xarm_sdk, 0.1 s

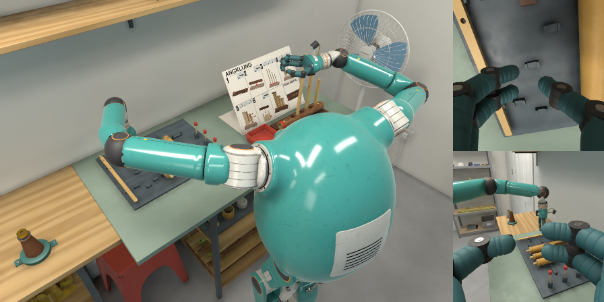R 384 -112 393, 8 100 1, 100 -8 1, 23, tips 0 -21 130, 12 20 130, -12 20 130. L 512 475 97, 1 -1 -100, 0 -100 1, 19, tips 0 19 145, 12 -17 147, -12 -18 147. Base. Camera -519 515 961, 69 -30 -66, -42 -91 -2
right.set_servo_cartesian([383.7, -111.9, 393.2, 59.3, -89.2, -154.0])
right.set_gripper_position(157)
right.move_thumb(0.0, -20.8, 129.8)
right.move_index(11.5, 19.8, 130.5)
right.move_middle(-11.5, 19.5, 130.4)
left.set_servo_cartesian([512.3, 474.5, 97.0, 179.2, -0.5, -0.2])
left.set_gripper_position(128)
left.move_thumb(0.0, 18.6, 145.4)
left.move_index(11.5, -17.4, 146.7)
left.move_middle(-11.5, -17.5, 146.6)
base.move(0.0, 0.0, 0.0)

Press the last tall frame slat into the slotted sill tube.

right.set_servo_cartesian([383.9, -112.1, 393.2, 57.0, -89.2, -151.7])
right.set_gripper_position(159)
right.move_index(11.5, 19.6, 130.4)
right.move_middle(-11.5, 19.6, 130.3)
left.set_servo_cartesian([507.0, 513.0, 84.0, 180.6, 4.4, 6.9])
left.set_gripper_position(129)
left.move_thumb(0.0, 18.0, 145.7)
left.move_index(11.5, -17.9, 146.9)
left.move_middle(-11.5, -17.6, 146.5)
